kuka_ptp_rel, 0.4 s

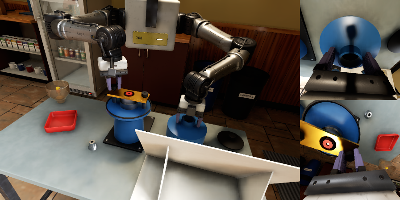R joints 90 27 -88 87 90 -93 -143, 579 -115 236, 0 0 -100, 38 -92 0, 24. L joints 82 35 -97 85 84 -78 39, 586 192 99, 0 0 -100, 22 98 0, 76. Torso joints 252. Camera 1156 25 552, -84 0 -54, -4 100 6

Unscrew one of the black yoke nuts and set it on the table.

R: PTP_REL {A1 0.80, A2 0.17, A3 0.59, A4 0.24, A5 0.65, A6 -0.98, A7 0.12}
R: GRIP(13.6)
L: PTP_REL {A1 1.21, A2 0.36, A3 0.73, A4 0.73, A5 0.78, A6 -1.50, A7 -0.11}
